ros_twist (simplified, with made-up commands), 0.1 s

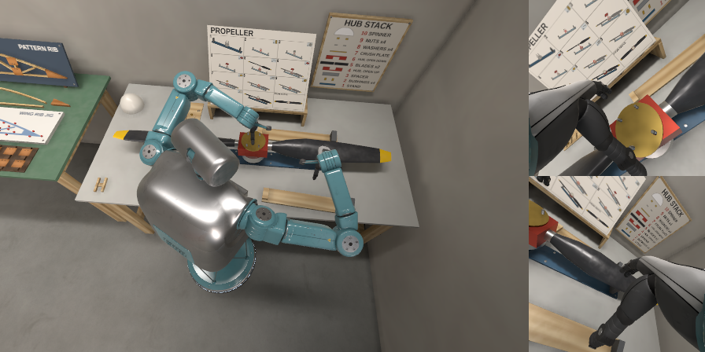R 450 -289 294, 0 0 -100, 97 26 0, 96, tips 15 -22 118, 21 115 118, 4 117 120. L 468 54 249, -4 -4 -100, -86 -50 6, 96, tips 15 31 112, 21 -124 113, 4 -121 114. Base. Camera -155 -367 1199, 42 23 -88, 55 -83 4

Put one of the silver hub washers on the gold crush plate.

right_twist: {linear: {x: 0.000, y: 0.000, z: 0.000}, angular: {x: 0.00, y: 0.00, z: 0.00}}
right_gripper: {position: 0.096}
right_thumb: {thumb_x: 0.000, thumb_y: 0.000, thumb_z: 0.000}
right_index: {index_x: 0.000, index_y: 0.000, index_z: 0.000}
right_middle: {middle_x: 0.000, middle_y: 0.000, middle_z: 0.000}
left_twist: {linear: {x: 0.000, y: 0.000, z: 0.000}, angular: {x: 0.00, y: 0.00, z: 0.00}}
left_gripper: {position: 0.085}
left_thumb: {thumb_x: 0.005, thumb_y: -0.056, thumb_z: 0.026}
left_index: {index_x: -0.012, index_y: 0.050, index_z: 0.025}
left_middle: {middle_x: 0.013, middle_y: 0.223, middle_z: -0.177}
cmd_vel: {linear: {x: 0.000, y: 0.000}, angular: {z: 0.00}}
